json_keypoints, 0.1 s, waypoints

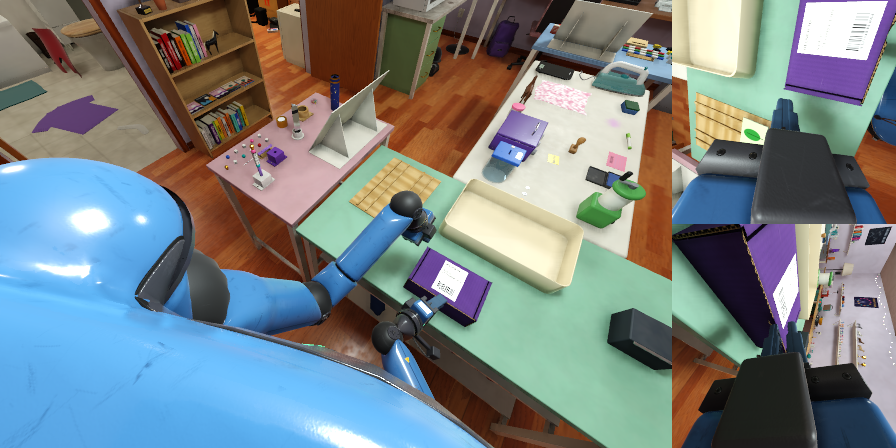R 428 -131 102, 81 -47 -35, 37 -6 93, 12. L 574 -25 169, 33 -37 -87, -90 14 -41, 0. Base. Head 28 56. Camera 93 33 838, 49 26 -83, 47 -88 0
{"right": {"points": [330.6, -74.0, 143.6, 421.7, -129.9, 86.8, 433.6, -131.8, 116.9]}, "left": {"points": [533.6, 19.3, 272.5, 564.8, -23.9, 164.5, 582.8, -26.7, 172.7]}, "base": [0.0, 0.0, 0.000], "head": [0.486, 0.979]}

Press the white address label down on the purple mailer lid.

{"right": {"points": [331.1, -74.0, 143.8, 422.1, -129.7, 86.6, 434.1, -131.6, 116.6]}, "left": {"points": [532.6, 19.9, 272.0, 564.5, -23.7, 164.4, 582.5, -26.3, 172.7]}, "base": [0.1, 0.1, 0.000], "head": [0.483, 0.980]}
